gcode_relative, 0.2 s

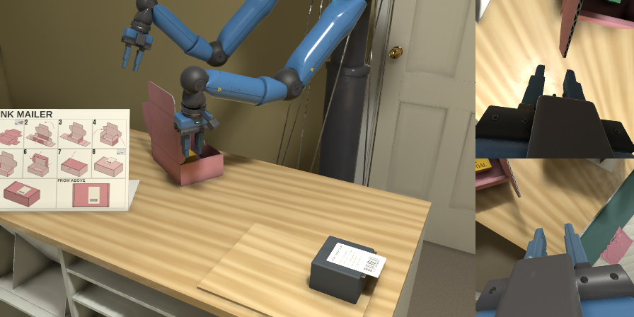R 666 -250 315, 41 15 -90, 91 -7 40, 30. L 647 204 170, -1 -17 -98, -100 -2 1, 30. Base. Camera 1146 1326 737, -45 -78 -44, -87 50 0

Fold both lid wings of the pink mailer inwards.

T1 G91 G1 X-3.1 Y6.1 Z-29.1 A0.0 B3.7 C0.9 S30.1
T2 G91 G1 X-0.4 Y-27.9 Z0.7 A0.1 B-0.4 C0.3 S30.5
